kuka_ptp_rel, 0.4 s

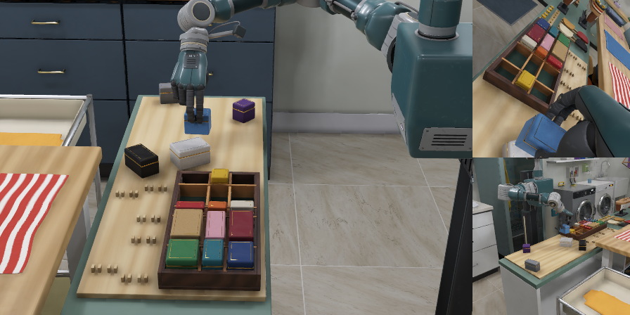R joints 107 59 -111 94 130 -63 -62, 519 -190 946, 0 -1 -100, 8 100 -1, 37, tips 15 19 124, 23 72 125, 6 72 125, -10 43 56, -22 42 51. Torso joints 631. Base. Camera 411 1326 1647, 1 -88 -47, -100 -2 1

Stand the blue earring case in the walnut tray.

PTP_REL {A1 -0.84, A2 -12.47, A3 0.36, A4 1.96, A5 -1.19, A6 7.63, A7 8.65}
GRIP(22.3)
